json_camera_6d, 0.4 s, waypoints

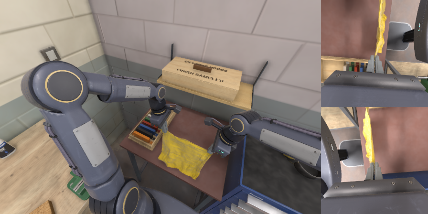R 219 188 576, -19 63 76, 48 -61 63, 2. L 22 111 653, 21 77 60, -48 61 -63, 2. Base. Camera 777, 0 -71 -70
{"right": {"position": [0.219, 0.188, 0.576], "rotation": [-0.855, -0.484, 0.185, 0.482, -0.612, 0.628], "gripper": 0.002}, "left": {"position": [0.022, 0.111, 0.653], "rotation": [0.853, 0.158, -0.498, -0.479, 0.614, -0.627], "gripper": 0.002}, "base": [0.000, 0.000, 0.000]}

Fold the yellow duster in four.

{"right": {"position": [0.255, 0.165, 0.639], "rotation": [-0.855, -0.481, 0.194, 0.486, -0.613, 0.623], "gripper": 0.000}, "left": {"position": [0.054, 0.088, 0.718], "rotation": [0.851, 0.155, -0.502, -0.479, 0.621, -0.620], "gripper": 0.000}, "base": [0.001, 0.000, 0.001]}
